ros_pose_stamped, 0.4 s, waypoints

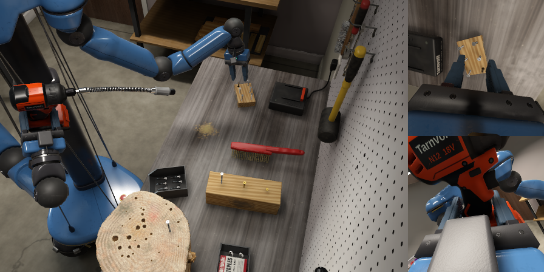R 402 57 528, -89 15 42, -3 92 -39, 60. L 187 783 141, 23 6 -97, -68 -70 -21, 42. Base. Camera 1134 203 1214, -55 24 -80, 42 91 -2
right_pose: {position: {x: 0.4017, y: 0.0572, z: 0.5282}, orientation: {x: -0.161, y: -0.513, z: 0.114, w: 0.835}}
right_gripper: {position: 0.0595}
left_pose: {position: {x: 0.1875, y: 0.7825, z: 0.1414}, orientation: {x: -0.918, y: 0.378, z: -0.098, w: 0.072}}
left_gripper: {position: 0.0419}
base: {forward: 0.0000, left: 0.0000, turn_left: 0.000}

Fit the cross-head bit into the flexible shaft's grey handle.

right_pose: {position: {x: 0.4020, y: 0.0186, z: 0.5552}, orientation: {x: -0.118, y: -0.489, z: 0.154, w: 0.850}}
right_gripper: {position: 0.0498}
left_pose: {position: {x: 0.1484, y: 0.8085, z: 0.1081}, orientation: {x: -0.946, y: 0.323, z: -0.011, w: 0.007}}
base: {forward: 0.0001, left: 0.0004, turn_left: 0.000}
